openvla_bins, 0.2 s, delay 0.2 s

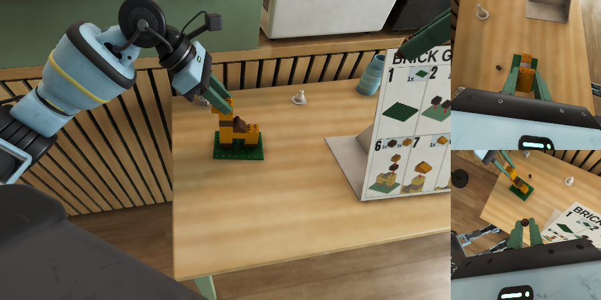R 219 -121 247, -38 31 87, 66 -57 49, 14. L 0 -104 475, 63 50 59, -3 78 -63, 31. Base. Camera 436, 0 -65 -76

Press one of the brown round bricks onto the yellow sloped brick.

128 128 128 128 128 128 0 127 130 130 126 131 125 0 128 128 128
